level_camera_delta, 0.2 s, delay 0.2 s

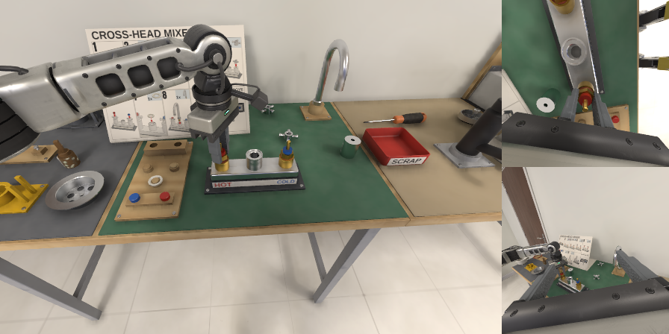R 312 9 218, -63 7 77, 77 -11 63, 110. L -67 310 366, 0 100 1, -38 1 -93, 25. Base. Head -1 44. Camera 398, 0 69 72, 100 0 0

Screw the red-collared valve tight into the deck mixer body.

R500500499 L500500498500604500492 B500500500
